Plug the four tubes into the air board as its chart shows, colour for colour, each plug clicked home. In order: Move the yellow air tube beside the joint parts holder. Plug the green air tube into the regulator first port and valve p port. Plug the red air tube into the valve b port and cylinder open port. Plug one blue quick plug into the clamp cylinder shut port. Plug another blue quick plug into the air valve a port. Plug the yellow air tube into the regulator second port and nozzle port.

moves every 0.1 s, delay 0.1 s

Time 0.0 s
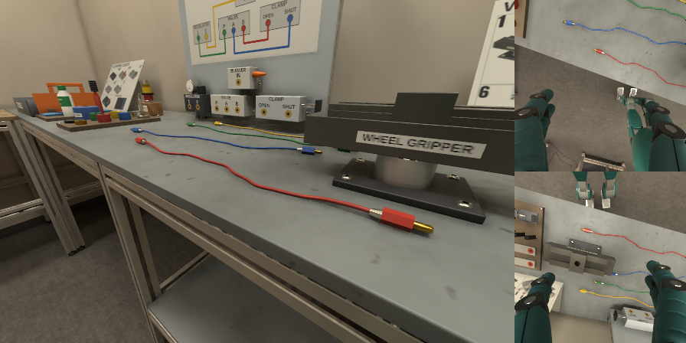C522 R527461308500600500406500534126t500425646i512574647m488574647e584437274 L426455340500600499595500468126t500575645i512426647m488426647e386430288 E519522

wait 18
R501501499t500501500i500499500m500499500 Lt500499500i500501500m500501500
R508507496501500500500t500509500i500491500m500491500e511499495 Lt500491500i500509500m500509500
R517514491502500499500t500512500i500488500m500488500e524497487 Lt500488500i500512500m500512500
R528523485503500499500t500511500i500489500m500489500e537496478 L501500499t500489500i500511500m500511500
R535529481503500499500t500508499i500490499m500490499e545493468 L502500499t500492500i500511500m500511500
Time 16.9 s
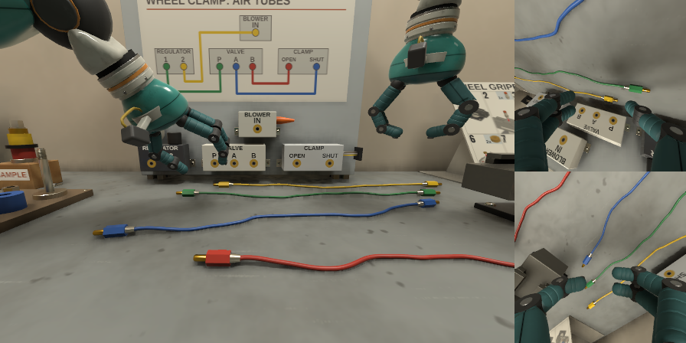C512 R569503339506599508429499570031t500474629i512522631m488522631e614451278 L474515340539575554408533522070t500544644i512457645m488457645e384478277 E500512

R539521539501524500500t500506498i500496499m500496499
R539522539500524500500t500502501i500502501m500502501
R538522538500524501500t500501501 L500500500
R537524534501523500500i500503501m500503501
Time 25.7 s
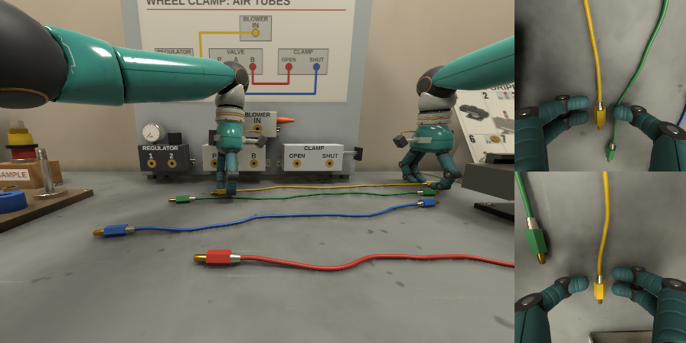C512 R603533366508600502495498600028t500477630i512522630m488522631e600469291 L483534351495599487528488405028t500524630i512478630m488478631e439482301 E500512

Rm500495500 Lt500495500i500504501m500505500
Rt500503500i500496501m500495500 Lt500497500i500504501m500505500
Rt500502500i500496501m500495500 Lt500497500i500504501m500505500
Rt500502500i500496501m500495500 Li500504501m500505500
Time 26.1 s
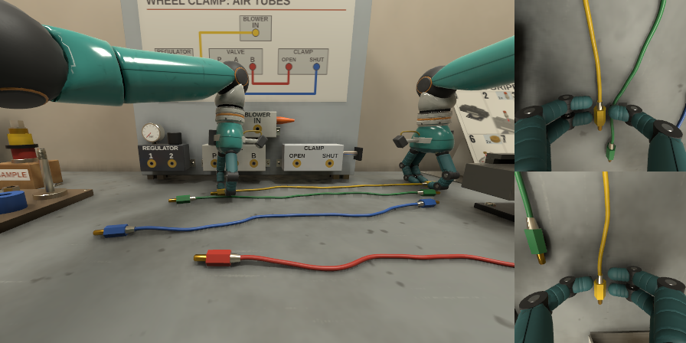C512 R603533366508600502495498600017t500483629i512517630m488517631e600469291 L483534351495599487528488405018t500518630i512483630m488483631e439482301 E500512

Rt500503500i500495500m500495500 Lt500497500i500505500m500505500
Rt500504500i500495500m500495500 Lt500496500i500505500m500505500
Rt500498500i500495501m500500499 Lt500496500i500505500m500505500
Ri500495500m500501499 Lt500501499i500505500m500500499
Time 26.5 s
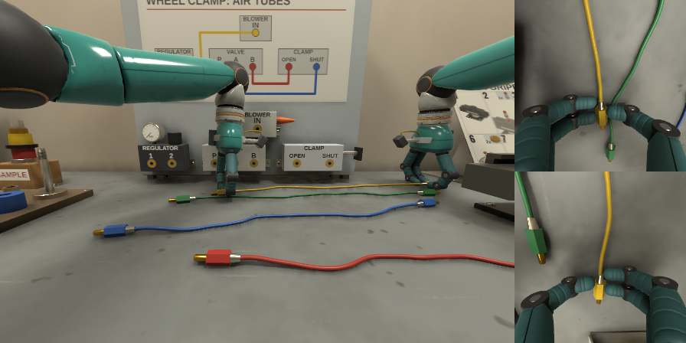C512 R603533366508600502495498600010t500485630i512512630m488512631e600469291 L483534351495599486528488405010t500516630i512488630m488489631e439482301 E500512

Rt500506497i500496498m500494497 Lt500502499i500502500m500500499
Rt500513493i500493495m500489495 Lt500496498i500502499m500504498
R500499500t500517490i500490493m500486493 L500499500i500502498
R500489500t500515491 L500489500
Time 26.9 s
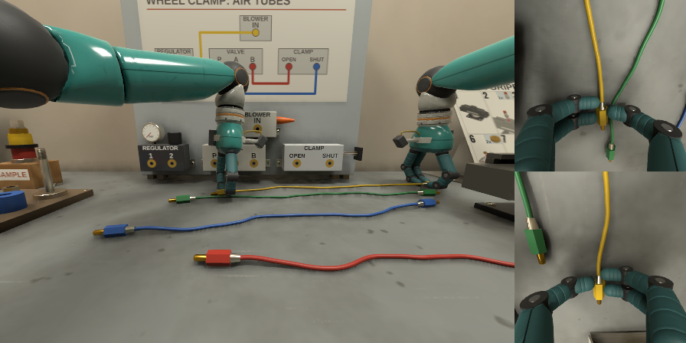C512 R603533366508600502495499600008t500485629i512509630m488511630e600469291 L483534351495599486528488405009t500516629i512491630m488489631e439482301 E500512

R497478499t500512493i500492495m500489495 L497478499i500502499e494485502
R487468493 L487468493500502500500t500496498m500504499e479476501
R474465486499499500500t500512493i500491495m500489495 L475465487500504500500t500495497m500505498e464470499
R461472481498499500500 L465472481500505500500t500494497i500504498e452470494
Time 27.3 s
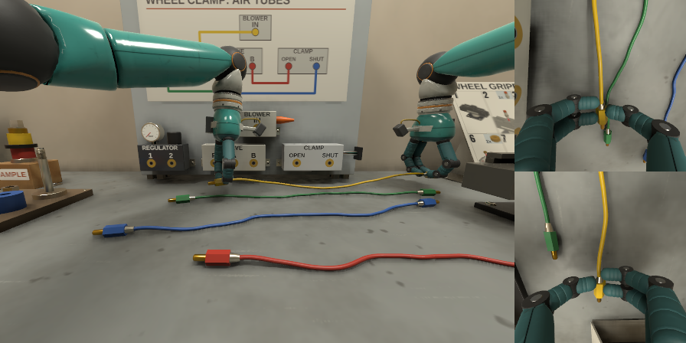C512 R601525365508600502495499600006t500487629i512509630m488511630e602464290 L480525349495599487527488404007t500515630i512491630m488490631e435476301 E500512

R453482476t500513492i500490494m500488494 L457483476499506500500e446474489
R452487472497499500500 L455489473499506500500t500493497m500506497e447483484
R455489468497499500500t500514491m500487493 L458490471499506500500e450490480
R464493460497499500500 L466494466499506500500t500492496i500505498m500507497
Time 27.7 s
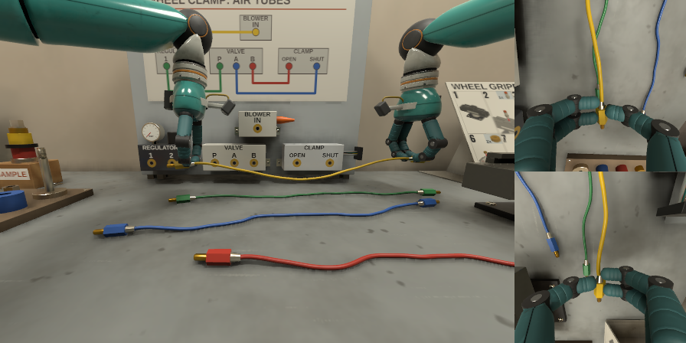C512 R583515355509600500493501600006t500487629i512509630m488511631e606458287 L464516340493599487519489402007t500514630i512491630m488490631e413466297 E500512

R475498451497500500500t500515490i500488493m500486492 L474499462499506500500
R483501446497500501500 L481500460500506500500t500491495i500506497m500508496
R487502444497499501500e521492479 L485502459499506500500
R488503443497499500500 L487503459499505500500t500490494i500507496m500510495
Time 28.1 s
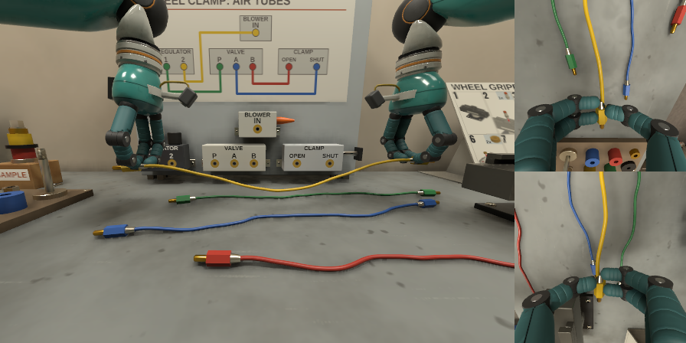C512 R570514335510599497492504600006t500487629i512509630m488511631e613456281 L452515324493599488509489401006t500514630i512491631m488490631e396464288 E500512

R489503443497499500500 L487503460499505500500
R489503443496499501500 L487503459499505500500t500489493i500508496e476494478
R489504444496500501500 L487504459499505500500e477492477
R491510444496500500500 L487509456499505500500t500488492i500508495m500511494
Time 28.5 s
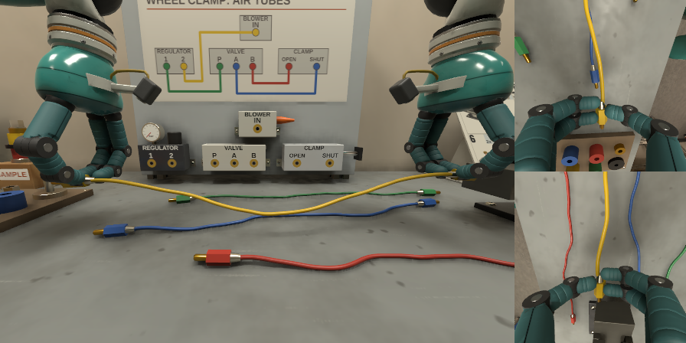C512 R565515311510599494490507599006t500487629i512509630m488511631e620453272 L446516306492599488501489401006t500514630i512492630m488490631e385463279 E500512

R494517446497499500500 L489517456499506500500
R497526454497499500500 L492526460500506500500t500487492i500509495m500512494
R499533466 L495533467500505500500
R500531481498500501500 L497531481t500486491i500510494m500513493
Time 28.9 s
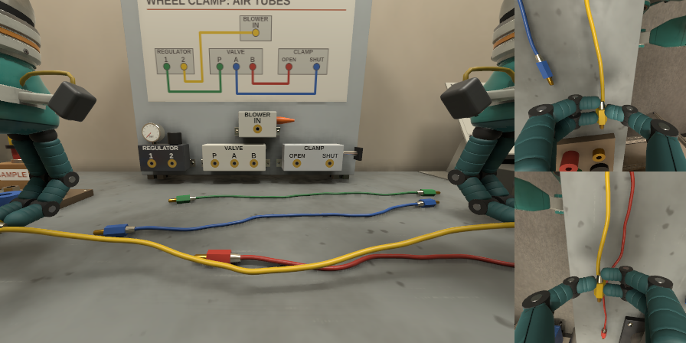C511 R562522288511599491489510599006t500487629i512509630m488511631e624454267 L442523287491599489493489401006t500514630i512492630m488490631e377463270 E500512

R500524493 L499524493499501500500
R500513499 L501513499t500484490i500511493m500514492
hold
hold
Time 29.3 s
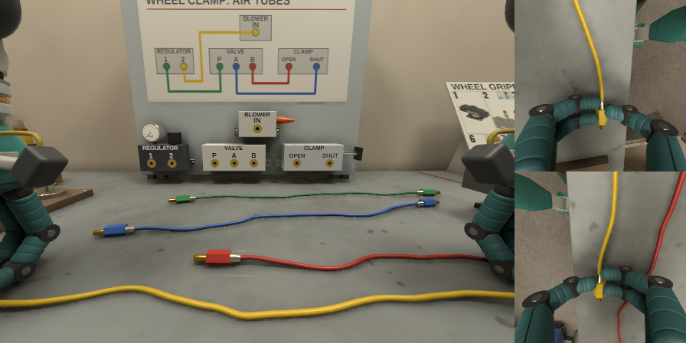C512 R562532283510599489489512599006t500487629i512509630m488511631e625458267 L441533282490599489490488401005t500514630i512493630m488491631e375467268 E500512

R500500500 Lt500483489i500512493m500515492
L500500500
hold
hold
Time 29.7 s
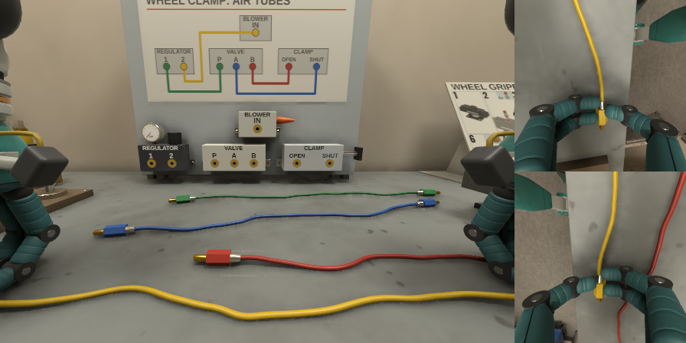C512 R562533283510599489489512599006t500487629i512509630m488511630e625459267 L441533282490599489490488401005t500514630i512493631m488491631e375467268 E500512

hold
L500500500
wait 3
Lt500483488m500516491
Rt500513492i500491494m500488494 Lt500485490i500510494m500513493
Rt500503497i500501497m500498497 L500501501t500495495i500499497m500502496
Rt500493500i500510500m500508500 Lt500506500i500489500m500491499
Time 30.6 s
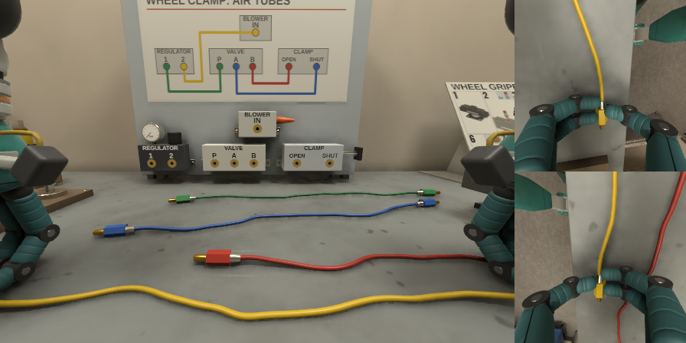C512 R562532283510599489489512599006t500487629i512509630m488511631e625459267 L441533282490599489490488401005t500514630i512492631m488490631e375467268 E500512

Rt500490501i500513500m500512500 Lt500510499i500486500m500487499
Rt500489502i500513501m500512501 L500501500t500511501i500486501m500487501
Rt500494501i500507501m500507501 Lt500507500i500492500m500493500
Rt500498500i500502500m500502500 Lt500502500
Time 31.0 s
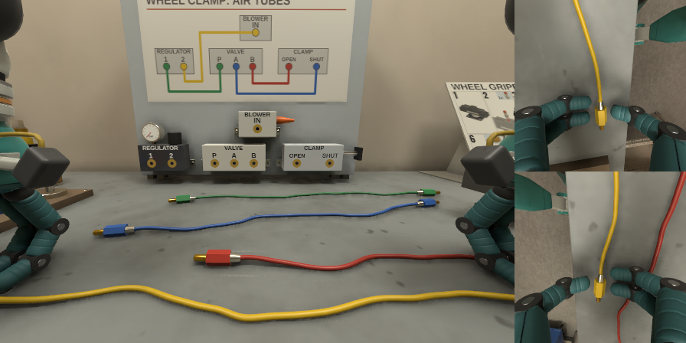C512 R562532283510599489489512599027t500477630i512522630m488522631e625459267 L441533282490599489490488401027t500523630i512480630m488478630e375468268 E500512

hold
Lt500499500i500498501
Lm500500501
hold
R500499500 L500500500i500498502
L500499500
R500498501 L500498501
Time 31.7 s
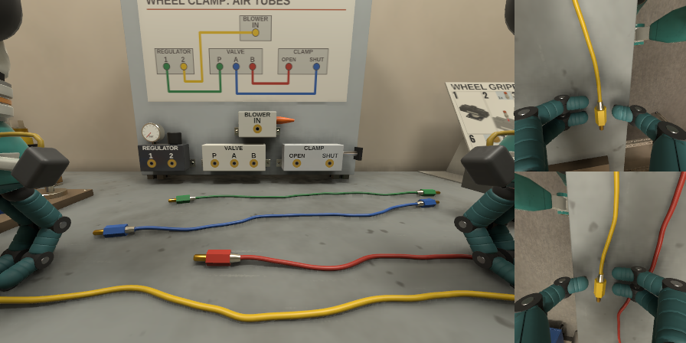C512 R562532283510599489489512599029t500476630i512523630m488523631e625458267 L441533282490599489490488401029t500523630i512478630m488477631e375468268 E500512

R500491501 L500492501
R500480502 L500483501i500501500
R502473513 L504475508500498500500i500501499
R505470530 L510470519500496500500
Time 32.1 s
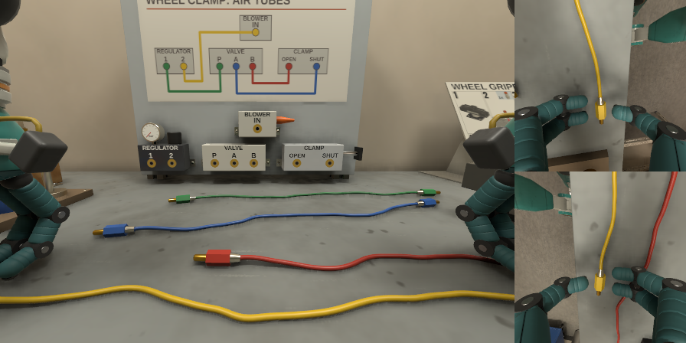C512 R562528283510599489489512599029t500476630i512523630m488523631e625457266 L441529282490599489490488401030t500523630i512476632m488477631e375466268 E500512

R508478546500501500500 L517476532500495500500
R509490555 L522488543499493500500
R510498559500501500500 L524497548499492500500
R510500560500502499500e483503522 L524499548500492500500
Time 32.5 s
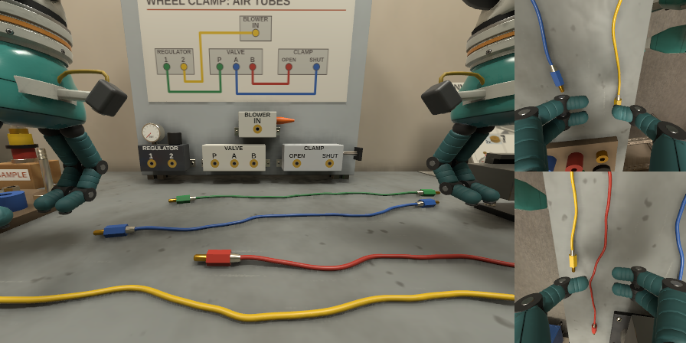C512 R565519301509599489490512599029t500476630i512523630m488522631e623455269 L447520295491599488498488401029t500523630i512477631m488477631e383465277 E500512

R510500561 L524499548501493500500
R510500560 L523500548501493500500
R511502560501501500500 L524500549501493500500
R513503560 L525500549501492500500e539499522
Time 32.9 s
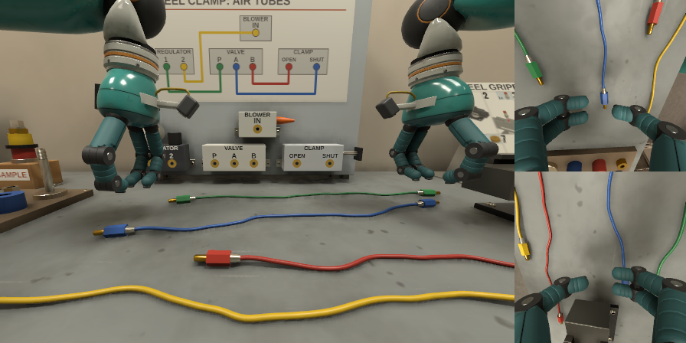C512 R569518327510599488492513599029t500476630i512523630m488522631e614457280 L458520316493599486510487401029t500523630i512477631m488477631e397468289 E500512

R522507550501501500500 L521503547501492500500
R535513533501501499500 L515509543501493500500
R538515518 L507513530501494500500
R531513507 L497516513501496500500
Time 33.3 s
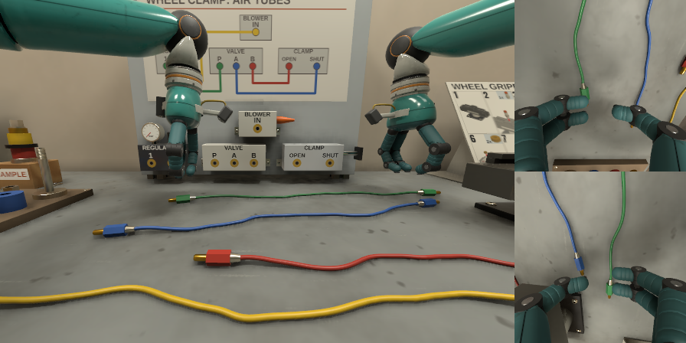C512 R579521347509599487494513599029t500476630i512523630m488522631e605462287 L466521336494599485521487403029t500523630i512477631m488477631e413468297 E500512

R518507501 L492512502501498500500
R507503500 L495506499
L499501500
hold
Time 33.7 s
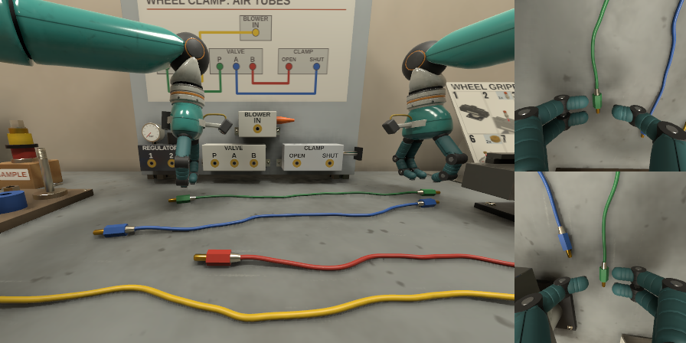C512 R588525349509599488494513599029t500476630i512523630m488522631e607464286 L465526339495599486525487404029t500523630i512477631m488477631e414471297 E500512

hold
R500506500e500498499 L501506500501499500500
R499515502 L502515501501497500500
R498518502500501500500 L503520501500497500500
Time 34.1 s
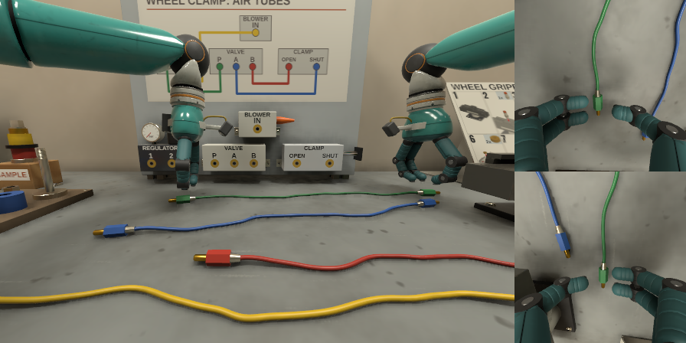C512 R588527349510599488494512599029t500476630i512523630m488522631e607463286 L465528340495599487526488404029t500523630i512477631m488477631e414471297 E500512

R499517501 L502517501
R500510500 L500510500
R500504499
hold
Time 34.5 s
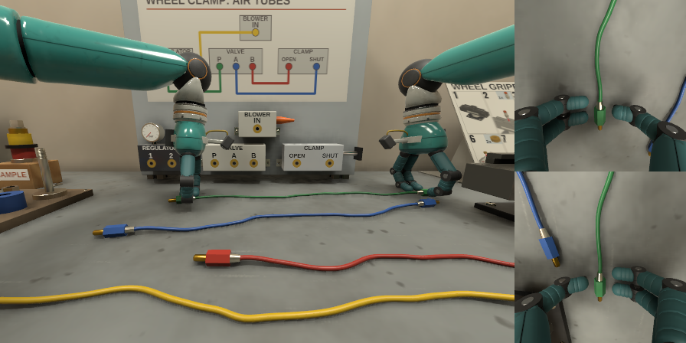C512 R588532350509599488495513599029t500476630i512522630m488522631e606466287 L466533340495599486528488405029t500523630i512478630m488477631e414475297 E500512

L500501500
Rt500502500i500500501m500499500 Li500500501m500501500
Rt500507500i500496501m500495500 Lt500495500i500504501m500505500
Rt500506500
Ri500495500m500495500 Li500505501m500505500
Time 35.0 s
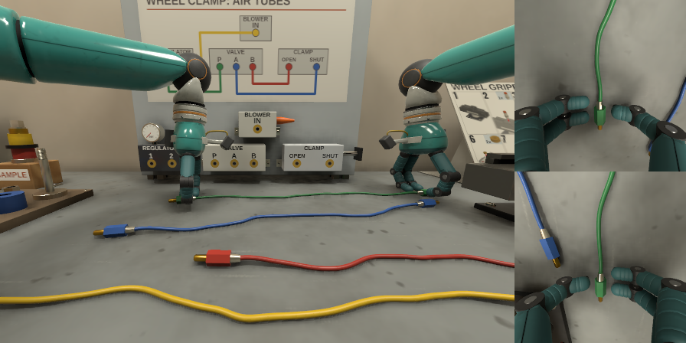C512 R588532350509599488495512599023t500480630i512521630m488520631e607466287 L466533340495599487528488405025t500521630i512479630m488480631e414475297 E500512

Rt500502500i500495500m500495500 Lt500497500i500505500m500506500
Rt500502500i500495500m500495500 Li500505500m500506500
Rt500502500i500495500m500495500 Lt500497500i500505500m500506500
Rt500503500i500495501m500495500 Lt500497500i500504501m500506500
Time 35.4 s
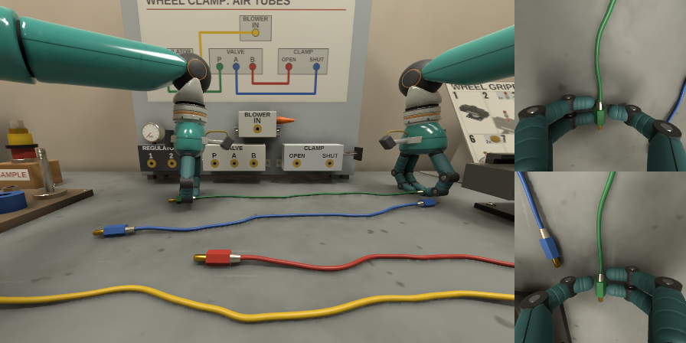C512 R588532350509599488495512599014t500483630i512515630m488514631e607466287 L466534340495599486528488405015t500517630i512485630m488486631e414475297 E500512

Rt500504500i500495500m500495500 Lt500496500i500504501m500506500
Rt500504500i500495500m500495500 Lt500501499i500505500m500501499
Rt500499500i500495500m500500499 Li500505500
Rt500504497i500497498m500496498 Li500505500
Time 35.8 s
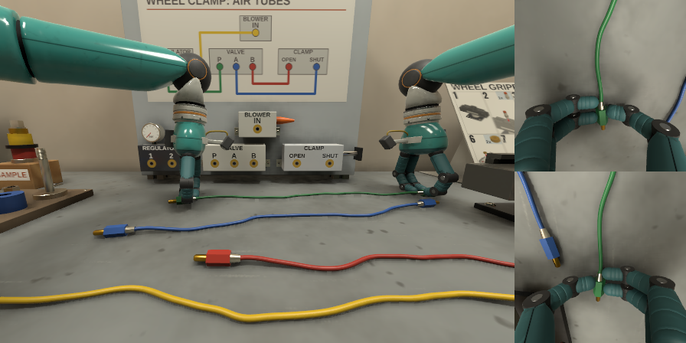C512 R588532350510599488495512599008t500486631i512510631m488511632e607466287 L466534340495599486528488405010t500516630i512490631m488489631e414475297 E500512

Ri500497498 Lt500499500i500500499m500501500
Lt500495499i500501499m500503499
Lt500494498m500504499
R500493500 L500493500i500502499
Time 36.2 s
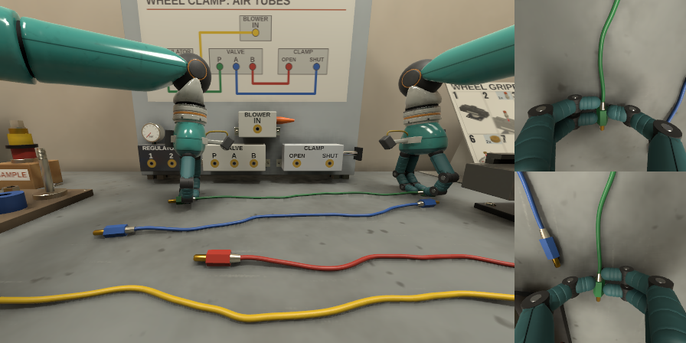C512 R588532350510599488495512599007t500486630i512509631m488511631e607466287 L466534340495599486528488405008t500516629i512492630m488490631e414475297 E500512

R499481500501499500500 L500481500500501500500
R491469500502496502500 L498468501501507499500i500503498
R479463498503493503500 L494459502502516498500t500495498m500504498e494476498
R466466496504489504500t500505497i500496498m500495498 L490461503503522498500
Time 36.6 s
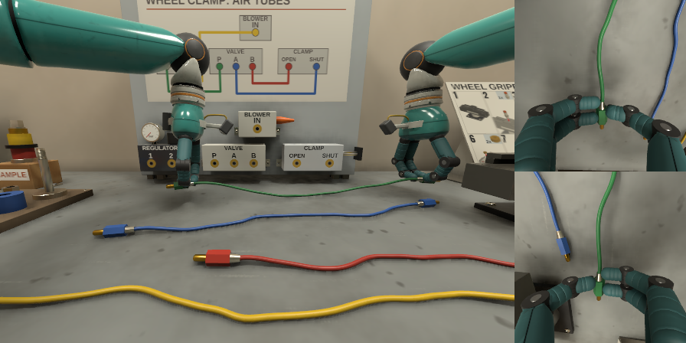C512 R585523350508599490491510599007t500486630i512509631m488510631e607463286 L465524340495599488520489403007t500515629i512492630m488490631e414471297 E500512

R454475495505485506500 L487470503504526497500t500494497i500504498m500505498
R448483495506483507500t500506497e496493502 L486481502504525497500
R443486495507482508500t500507496i500495497m500494497e494493503 L484486502503522498500t500493496i500505497m500506497
R442487494508481508500 L482489502503520498500
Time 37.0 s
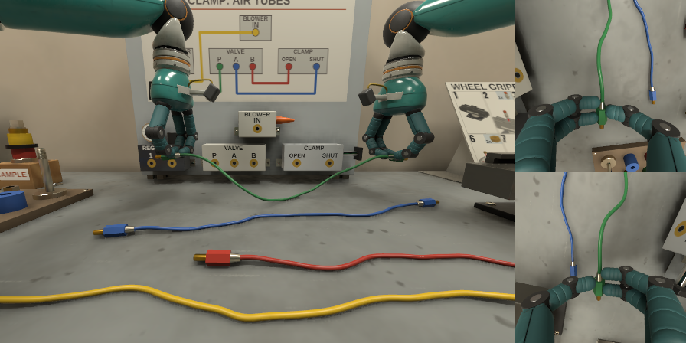C512 R565513348501600500468500595007t500486630i512509631m488510631e606458286 L460512341496600495484494401007t500515630i512492630m488490631e408464295 E500512

R442487494508480508500t500508496i500494497m500493497 L482490502503518498500t500492496i500506497m500507497
R442488494507480508500 L482492501502517498500
R442488495507480508500t500509495i500494496m500492496 L482492502502517498500
R443489495508480509500e482500511 L482492502503517499500t500491495i500507497m500508496
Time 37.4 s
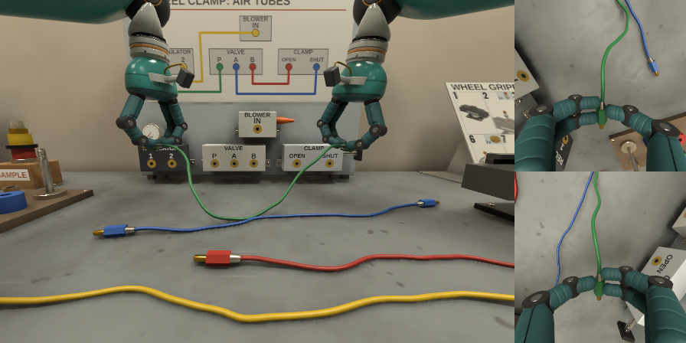C512 R539508346488599510443485580006t500486630i512509631m488510631e602458289 L452508342498600500457499409006t500515630i512492630m488490631e402462291 E500512

R443488495508480509500t500510494i500493496m500491495e482499510 L482491501503518499500t500490494i500508496m500509495
R444488495508481508500 L483491501503518498500
R442488495508480508500t500511493i500492496m500490495 L482492501502518498500t500489493i500509495m500510495
R441488495508480509500 L482492502502517498500
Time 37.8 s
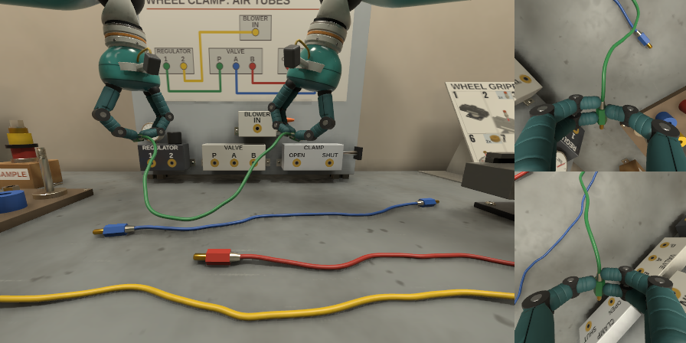C512 R514502344472595516424468557006t500486630i512508630m488510631e593458294 L444504343501600504435504424006t500515630i512493631m488490631e395461287 E500512

R443490496508480509500t500512492i500491495m500489494 L482493502503517498500t500488493
R447497500508480508500e472507510 L484498504503521498500t500487492i500510494m500511494e488498490
R451507505508480508500t500513492e472512509 L487507507504525498500e490502492
R461518512507482508500t500514491i500490494m500488493e476520507 L491517512504527497500e493509495
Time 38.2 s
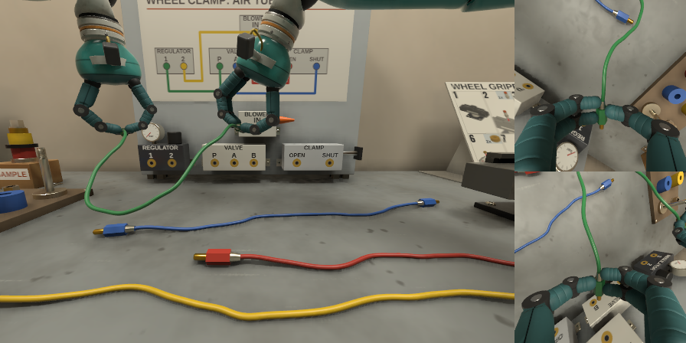C512 R489499343457589516416454528006t500486630i512508630m488510631e581460299 L437502344506600507416509447006t500514630i512493631m488490631e390460283 E500512

R471528517506484507500 L494524515504529497500t500486491i500511494m500512493
R479533522506486506500 L496529517504528497500
R482534524506488506500t500515490i500489494m500487493 L498531519505526497500t500485490i500512493m500513493
R487530522505491505500 L499528519504521498500
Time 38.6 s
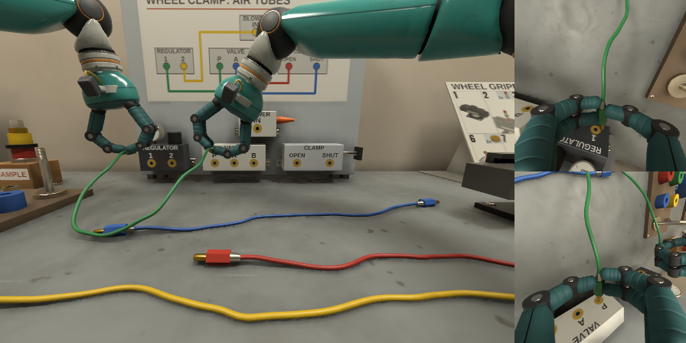C512 R477511351445583511417444503005t500486630i512508630m488510631e570471302 L435513351514599509402515486005t500514630i512493631m488491631e388466282 E500512

R494524519503494503500t500516489i500488493m500486492 L499522518502514499500t500483489i500512492m500514492
R498514513 L499513512501507499500
Rt500517488i500488492m500485491 L500506505501502500500
R500500501501500500500
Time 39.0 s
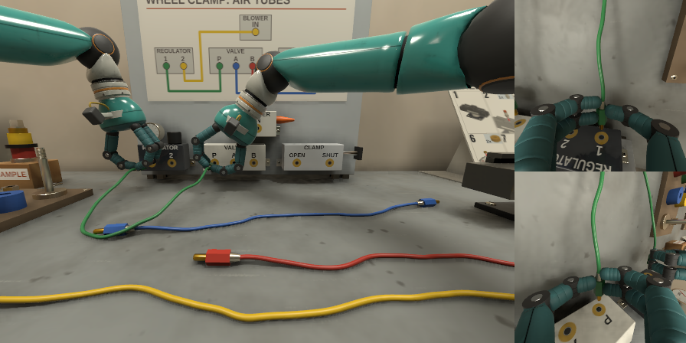C512 R474520358441580509419441495005t500486630i512508631m488510631e563478302 L434521357518598508402518504005t500514630i512493631m488491631e392471285 E500512

R501500500 Li500513491m500515491
hold
hold
hold
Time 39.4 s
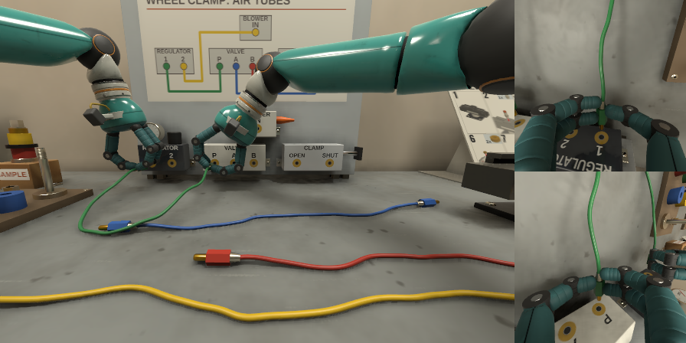C512 R474520358441580510419441495005t500486630i512508631m488510631e563479302 L434521357517598509402517504005t500514630i512493631m488491631e392471285 E500512

R500500504501500500500 L500498503499500500500
R501500509 L500497506498499500500
R501500509501501500500 L501498507498499500500
R500500507 L500500506
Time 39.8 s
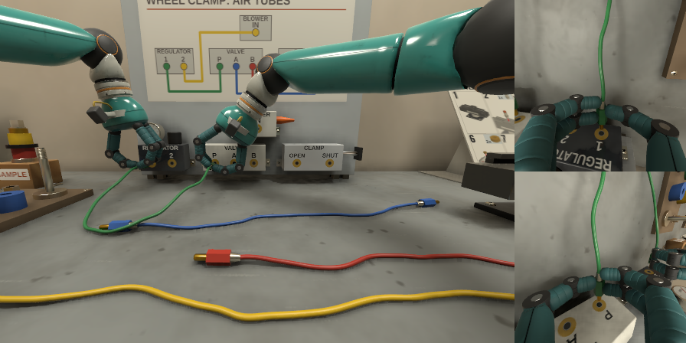C512 R474520361441580511419441494005t500486630i512508631m488510631e562479302 L434521359518598508402517503005t500514630i512493631m488491631e393471287 E500512

R499500506 L500500506
R500499505 L500500506
R500499503
hold
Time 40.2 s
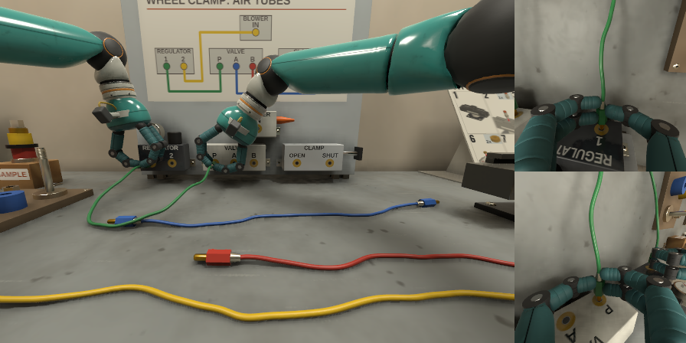C512 R474520363441580512419441494005t500486630i512508631m488510631e560478302 L434521361517598507402517503005t500514630i512493631m488491631e396471288 E500512

hold
R500500500
hold
R500500502 L500500502
R500500504 L500500503
R500500505 L500500504
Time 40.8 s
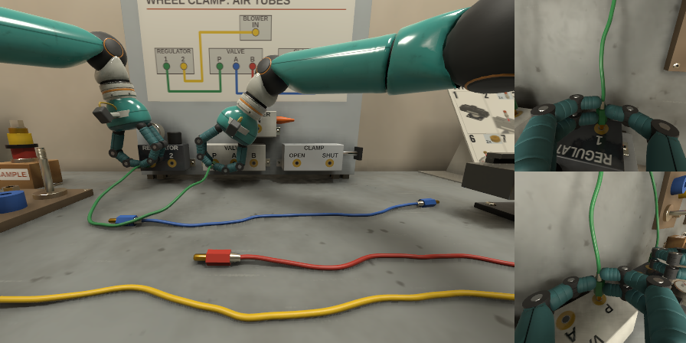C512 R474520363441580512419441495005t500487630i512508631m488510631e559478302 L434521362517598507402517503005t500514630i512493631m488491631e397471289 E500512

R500500505 L500500505
R500500506 L500500506
R501500507 L500500506
R500500507 L500500506
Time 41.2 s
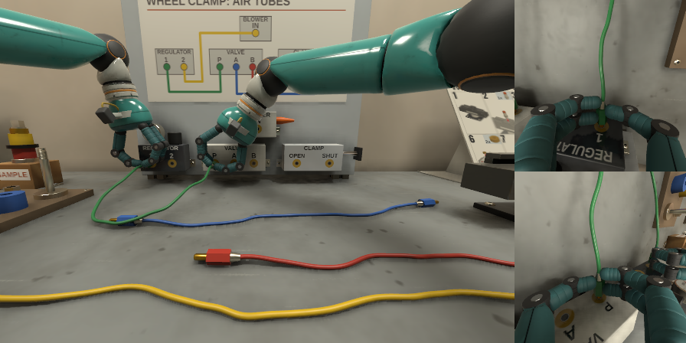C511 R474520365441580511419441495005t500486630i512508631m488510631e557478302 L434521363517598507402517503005t500514630i512493631m488491631e398471290 E500512

R500500507501500500500 L500500506
R501500509 L500500507
R501500510 L500500509
R501500511 L500500510
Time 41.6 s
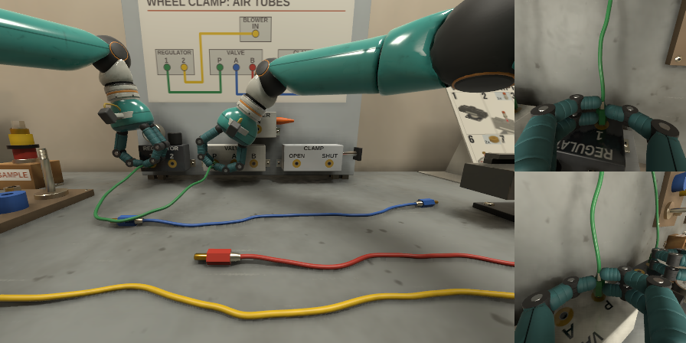C511 R474520366441580511419441494005t500486630i512508631m488510631e556478303 L434521364517598507402517503005t500514630i512493631m488491631e400471291 E500512

R501500511 L500500510
hold
hold
R501500508
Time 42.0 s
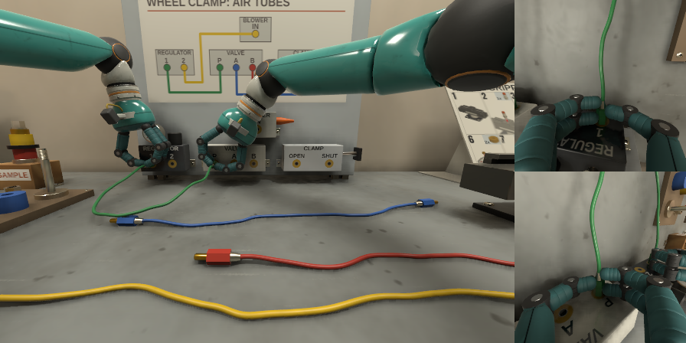C511 R474520367441580511419442494005t500486630i512508631m488510631e554478303 L434521365517598507402517503005t500514630i512493631m488491631e401471292 E500512

R501500505 L500500503
R501500501 L500500500
R501500499 L500500499
R501500498 L500500498
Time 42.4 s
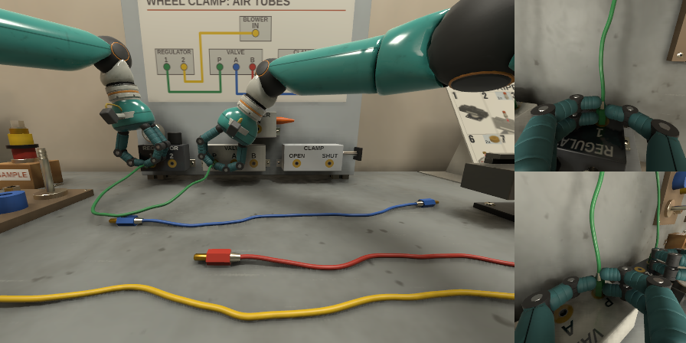C511 R474520366441580512419441494005t500486630i512508630m488510631e556478302 L434521365517598507402517503005t500514630i512493631m488491631e400471291 E500512

hold
L500499498
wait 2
Rt500515492i500491496m500488495 L500499499t500485490i500511493m500513493
Rt500500506i500505506m500503506 Lt500494495i500500496m500503496
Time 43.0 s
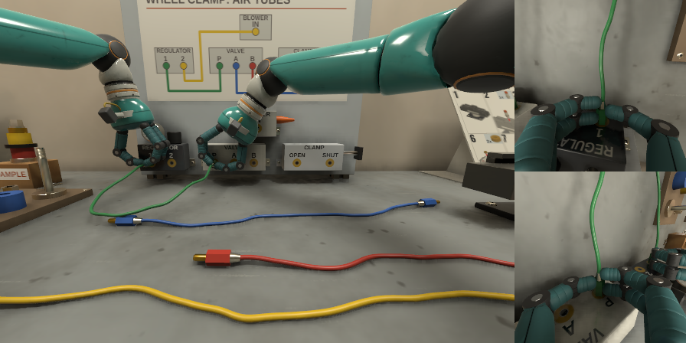C512 R474520366441580512419441494005t500487630i512508631m488510631e557478302 L434521364517598507402517503005t500514630i512493631m488491631e399471290 E500512

Rt500479514i500528515m500526514 L500499500t500505499i500489499m500491499
R500500499t500469514i500535514m500534514 Lt500509500i500485499m500487499
R500500500t500468509i500531509m500531509 L500498500t500511501i500485501m500486500
R502497499t500484502i500516502m500516502 L499496498t500507501i500492501m500492501
